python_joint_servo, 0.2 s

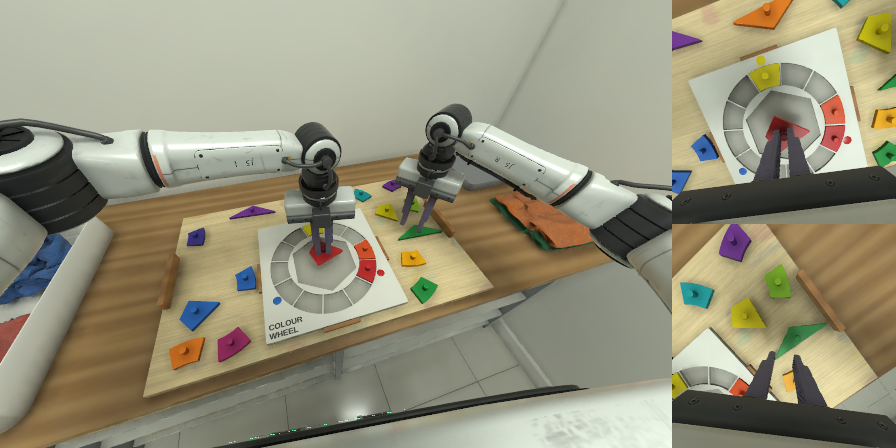R joints 68 43 -64 87 -106 99 79, 516 -267 81, 0 0 -100, -64 -77 0, 32. L joints 93 6 -100 80 -86 81 -108, 465 -25 85, 0 0 -100, -3 -100 0, 12. Torso joints 353. Base. Camera 148 -11 521, 66 -9 -74, -14 -99 0
right.servo_j([1.190, 0.755, -1.124, 1.527, -1.856, 1.732, 1.376])
right.gripper.move(0.032)
left.servo_j([1.619, 0.101, -1.746, 1.393, -1.498, 1.415, -1.888])
left.gripper.move(0.012)
torso.move(0.353)
base.move(0.000, 0.000, 0.000)

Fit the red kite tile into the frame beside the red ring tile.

right.servo_j([1.181, 0.779, -1.113, 1.489, -1.860, 1.719, 1.411])
left.servo_j([1.593, 0.041, -1.744, 1.366, -1.515, 1.402, -2.095])
left.gripper.move(0.000)
